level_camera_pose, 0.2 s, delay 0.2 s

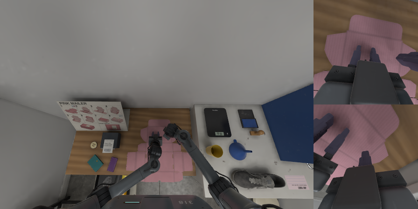R 90 897 104, 1 100 2, 61 -2 79, 0. L -9 922 109, 0 79 61, 100 0 -1, 30. Base. Head 0 69. Camera 1747, 0 93 36, 100 0 0
R522724276501600502561498579000 L498730277500579561600500499030 B500500500 E500500

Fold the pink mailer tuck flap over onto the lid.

R517724293500600503535497594000 L498733277500579561600500499030
